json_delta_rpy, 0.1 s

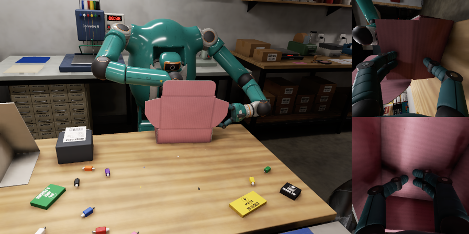R 405 -43 16, 3 0 -100, 99 14 3, 8, tips 0 -13 141, 12 12 144, -12 12 144. L 442 135 89, -11 -98 -17, 2 17 -99, 55, tips 0 36 145, 12 -35 146, -12 -36 147. Base. Camera 1390 -321 564, -87 26 -43, 26 96 5

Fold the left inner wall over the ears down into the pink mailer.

{"right": {"grip": 0.15}, "left": {"position": {"x": 0.7, "y": -1.6, "z": 0.7}, "rotation": {"roll": 4.0, "pitch": -0.5, "yaw": 0.0}, "grip": 0.44}}
